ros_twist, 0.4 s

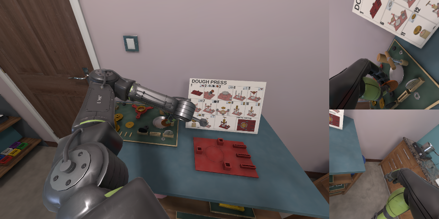R 422 -294 252, 0 0 -100, 100 0 0, 96, tips 15 -12 123, 21 106 124, 4 106 125, -13 107 122, -28 104 102. L 384 421 134, -23 40 -89, -76 -65 -9, 0, tips 15 -41 124, 23 -54 125, 6 -54 125, -10 -41 58, -21 -40 53. Base. Head 51 38. Camera 75 68 574, 50 61 -62, 77 -63 0

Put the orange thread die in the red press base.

right_twist: {linear: {x: 0.002, y: -0.002, z: -0.001}, angular: {x: 0.00, y: 0.00, z: 0.00}}
right_gripper: {position: 0.096}
right_thumb: {thumb_x: 0.000, thumb_y: 0.000, thumb_z: 0.000}
right_index: {index_x: 0.000, index_y: 0.000, index_z: 0.000}
right_middle: {middle_x: 0.000, middle_y: 0.000, middle_z: 0.000}
right_ring: {ring_x: 0.000, ring_y: 0.000, ring_z: 0.000}
right_little: {little_x: 0.000, little_y: 0.000, little_z: 0.000}
left_twist: {linear: {x: 0.150, y: -0.179, z: 0.024}, angular: {x: 0.00, y: 0.00, z: 0.00}}
left_gripper: {position: 0.000}
left_thumb: {thumb_x: -0.003, thumb_y: 0.002, thumb_z: 0.001}
left_index: {index_x: 0.000, index_y: 0.000, index_z: 0.000}
left_middle: {middle_x: 0.000, middle_y: 0.000, middle_z: 0.000}
left_ring: {ring_x: 0.000, ring_y: 0.000, ring_z: 0.000}
left_little: {little_x: 0.000, little_y: 0.000, little_z: 0.000}
cmd_vel: {linear: {x: 0.000, y: 0.000}, angular: {z: 0.000}}
head: {pan: 0.00, tilt: 0.00}
